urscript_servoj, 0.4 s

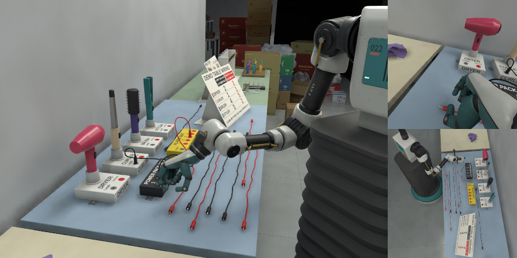R joints -6 19 106 4 -55 63, 461 -328 861, 34 34 -87, 72 -70 1, 11, tips 18 29 106, 18 65 108, 6 43 74, -10 40 66, -22 39 59. Torso joints 415. Base. Camera 803 469 1379, -44 -83 -34, -89 46 0
servoj([-0.1133, 0.3236, 1.8531, 0.0636, -0.9534, 1.0993])
rq_move(227)
set_thumb([0.018, 0.029, 0.106])
set_index([0.018, 0.065, 0.108])
set_middle([0.006, 0.043, 0.074])
set_ring([-0.010, 0.040, 0.066])
set_little([-0.022, 0.039, 0.059])
set_torso([0.415])
set_base([0.000, 0.000, 0.0000])

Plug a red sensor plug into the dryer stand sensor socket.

servoj([-0.1099, 0.3078, 1.7007, 0.1326, -0.7907, 0.9821])
rq_move(225)
set_index([0.017, 0.065, 0.108])
set_middle([0.006, 0.044, 0.073])
set_little([-0.021, 0.039, 0.059])
set_base([0.000, 0.000, 0.0005])
